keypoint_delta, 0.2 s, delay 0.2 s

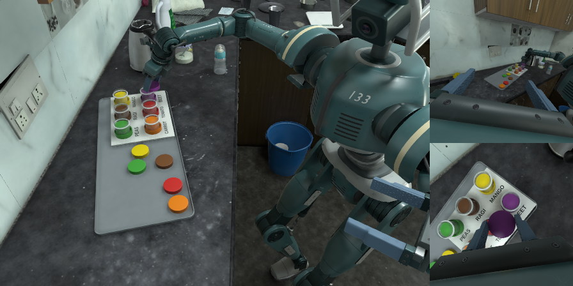R -235 675 1073, -38 91 19, 45 0 89, 56. L 224 412 318, -79 7 61, 61 16 78, 110. Base. Camera 1652, -1 67 74, 100 1 0

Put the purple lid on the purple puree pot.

R491513543502500500492500495 L500500500 B500500500
